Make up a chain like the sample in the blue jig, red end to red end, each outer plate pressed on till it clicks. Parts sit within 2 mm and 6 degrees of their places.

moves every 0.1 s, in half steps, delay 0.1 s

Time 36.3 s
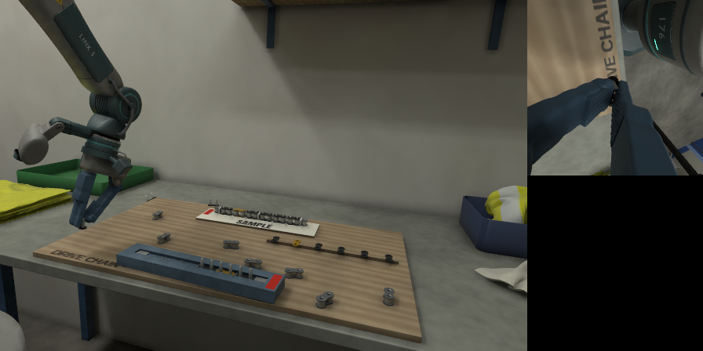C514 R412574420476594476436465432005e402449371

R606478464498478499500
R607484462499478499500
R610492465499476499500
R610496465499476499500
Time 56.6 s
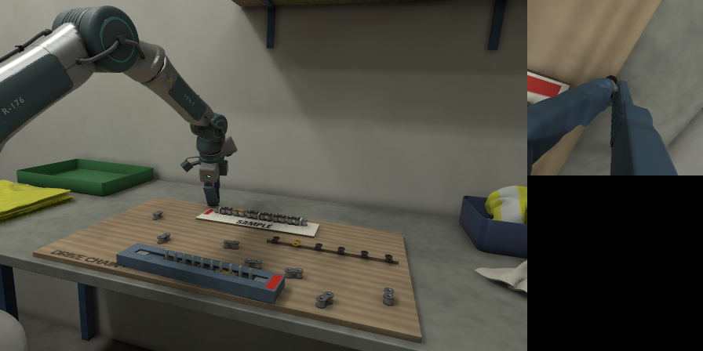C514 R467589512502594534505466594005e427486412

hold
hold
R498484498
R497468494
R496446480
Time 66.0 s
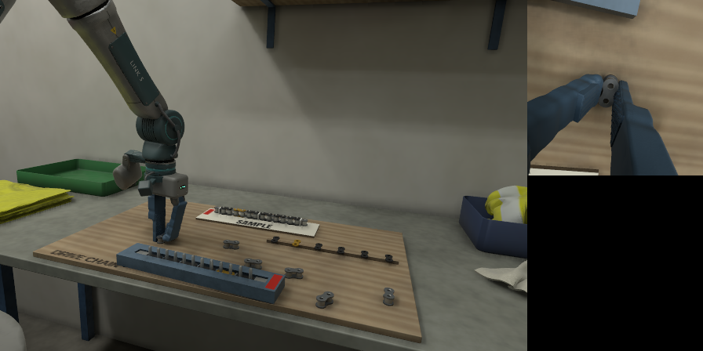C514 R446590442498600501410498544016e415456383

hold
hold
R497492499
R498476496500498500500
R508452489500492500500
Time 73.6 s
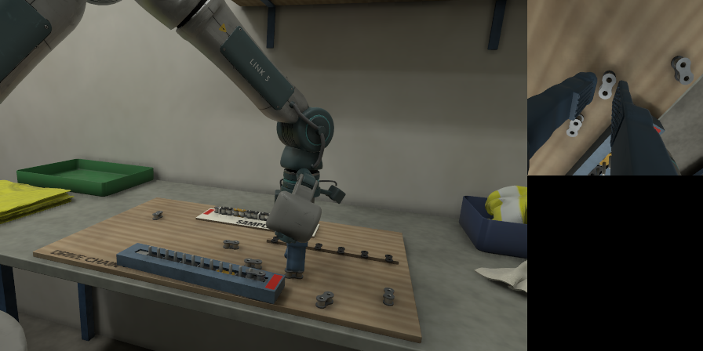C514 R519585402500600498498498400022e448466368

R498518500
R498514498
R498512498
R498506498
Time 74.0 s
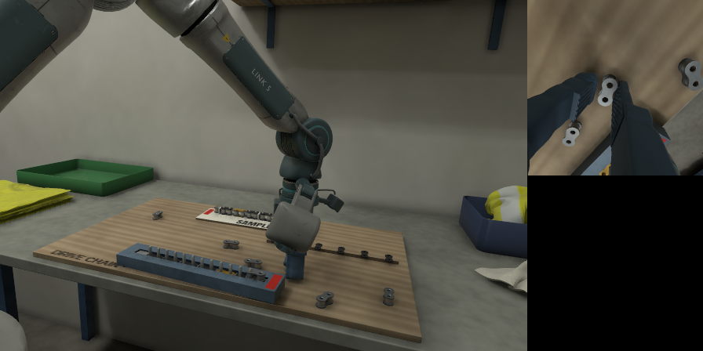C514 R519589403500600498498498400022e450468369

hold
R498498500502500500490
hold
hold
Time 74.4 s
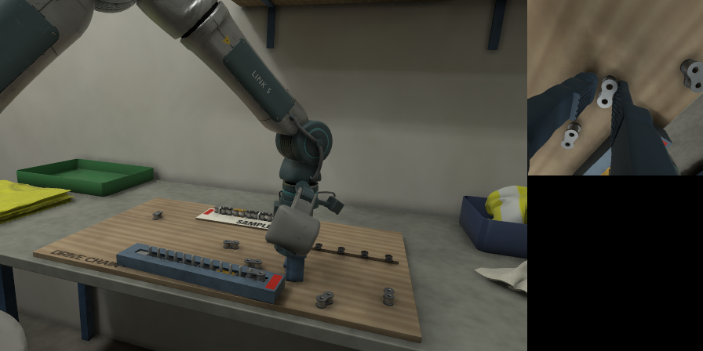C514 R519590403500600498498498400022e450468369

hold
R498498498500500500493
hold
hold
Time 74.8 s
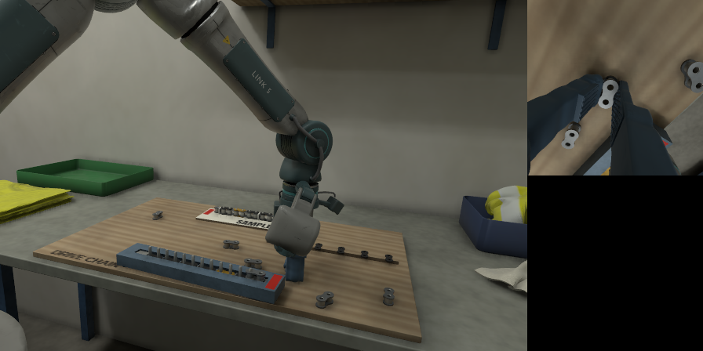C514 R519590403500600498498498400016e450468369

R498488498500500500504
R498474498
R494454496500502500500
R486440494500504500500
R466430487498510500500
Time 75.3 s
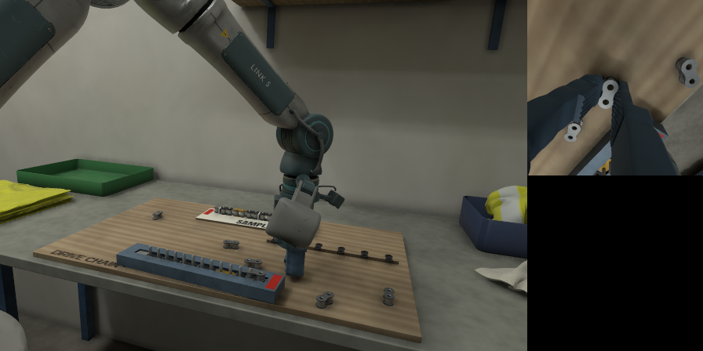C514 R518586403500600498498498400016e448466368

R443430480498518500500
R422442472496526500500
R411462470496530502500
R413486470496530503500
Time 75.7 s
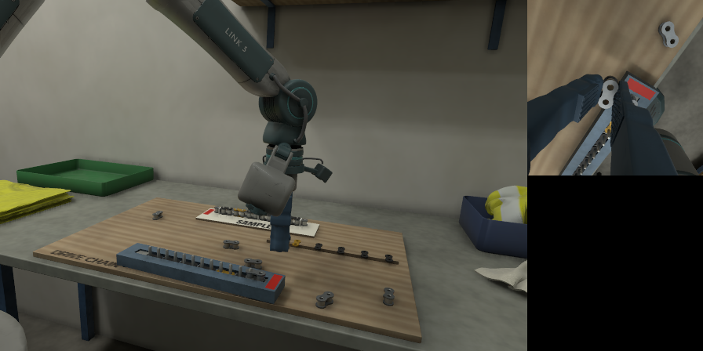C514 R509573399500600497486497401016e437457363

R421504471496528503500
R441520478497520503500
R460530486499512503500
R480530492501506502500
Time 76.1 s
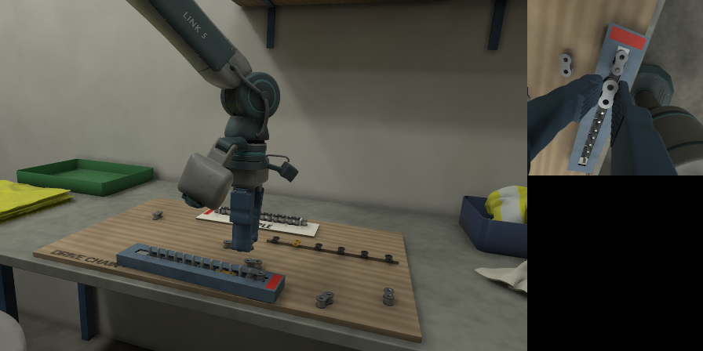C514 R493573394498600495468495405016e427452359

R490522495
R497508497
hold
hold
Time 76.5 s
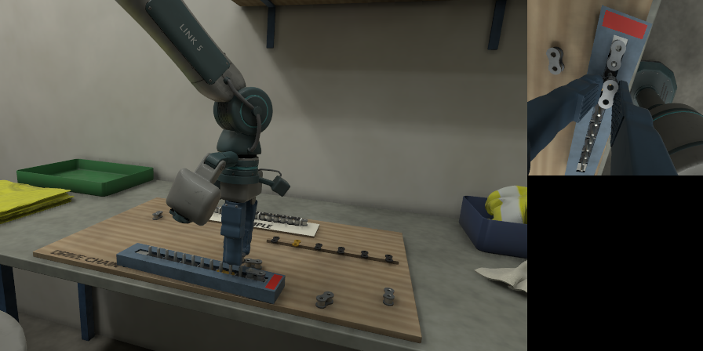C514 R491578393497600495466495406016e428452360

R497498499
R498502501
R498506501
R497510499
R497510499
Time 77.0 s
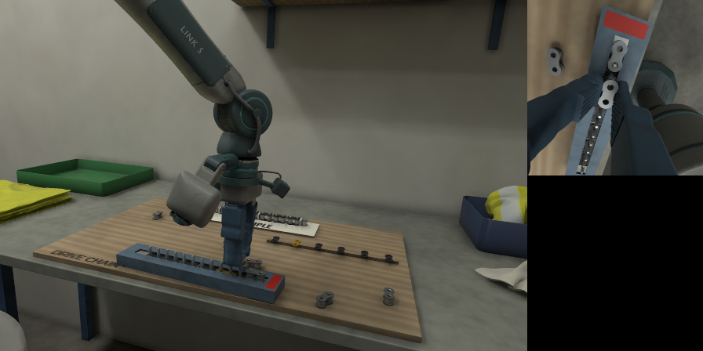C514 R491579394497600495466495406016e429453360

R497510499
R499510498
R499510498
R499508498
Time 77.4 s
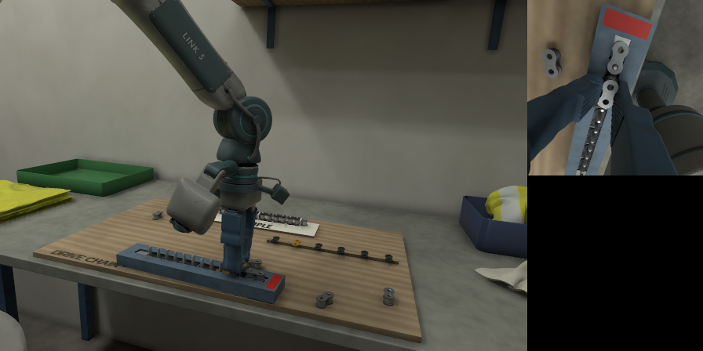C514 R491582394497600495466495406016e430453361

R497506499
R497506497500500500510
R497502499500500500506
hold
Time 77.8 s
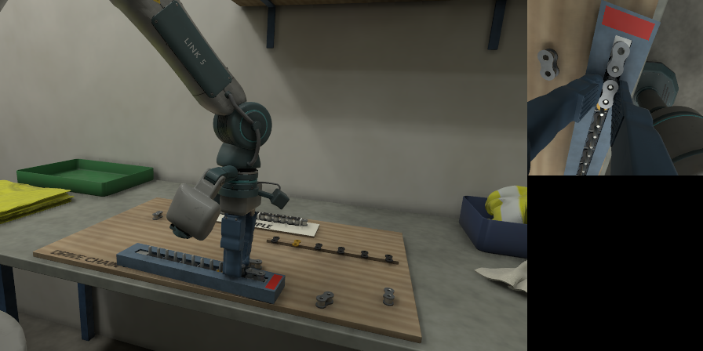C514 R491584393497600495466494406021e431454361

hold
hold
hold
R500498500
hold
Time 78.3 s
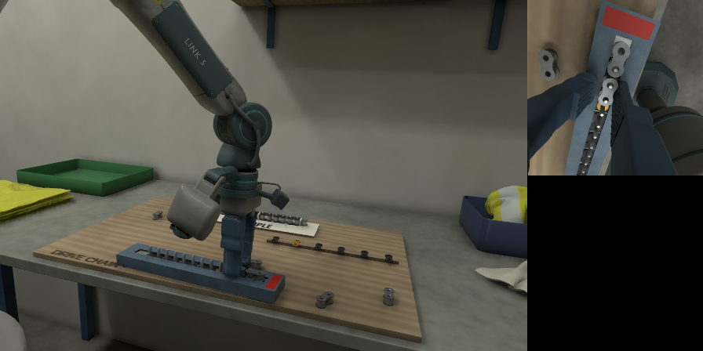C514 R491584394497600495466494406022e431454362

hold
R497498499
hold
hold
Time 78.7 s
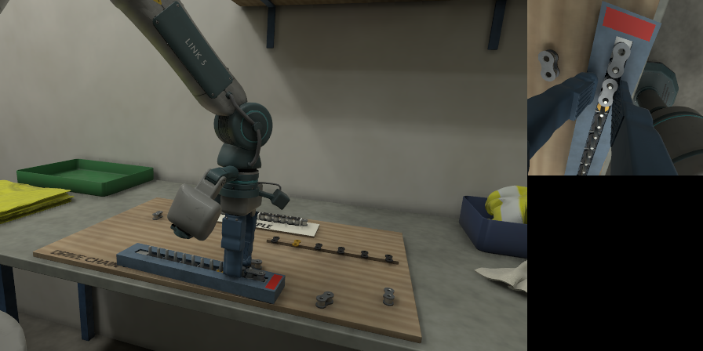C514 R491584394497600495466494406022e432454362

hold
R497486499
R497474499
R501456502499498498500
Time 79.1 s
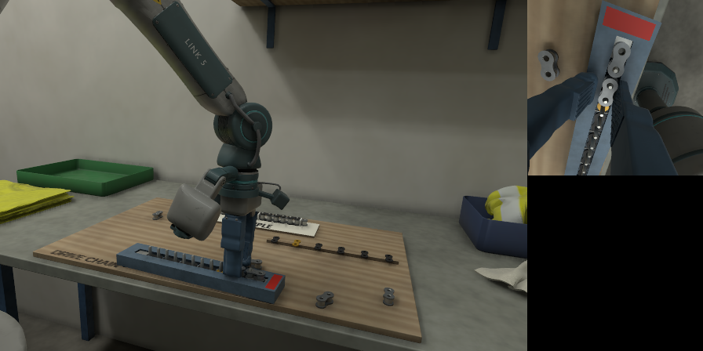C514 R491583394497600495466494406022e431454361

R505446513499494498508
R518450540502486499500
R528464564504480499500
R532498570504478499500
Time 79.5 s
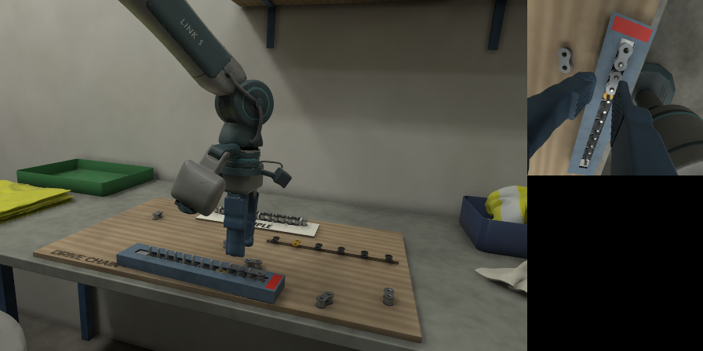C514 R492574397498600495470495405030e428452361

R527524559506482498500
R518542539504488499500
R508542521504492499500
R501534506
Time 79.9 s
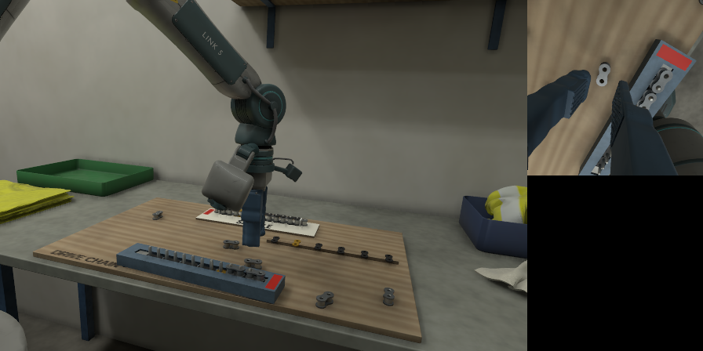C514 R498577409499600497482497402030e434457367

R498522500
R498508498
hold
R498498498
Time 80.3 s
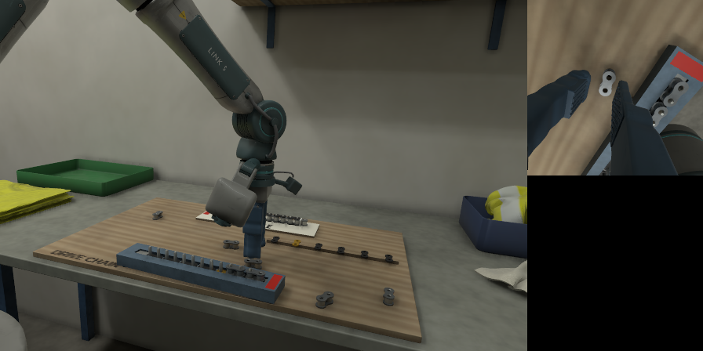C514 R499583410499600498484498401030e436459369

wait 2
R498506498500500500492
R498516500
R498522500
R498522500
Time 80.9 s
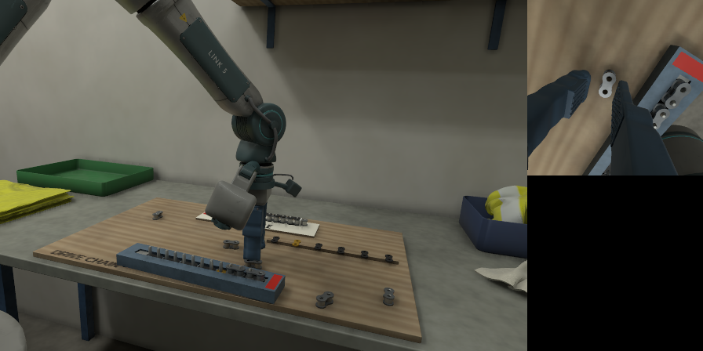C514 R499585411499600498484498401023e438460370

R498518498
R498516498
R498510498
R498506498
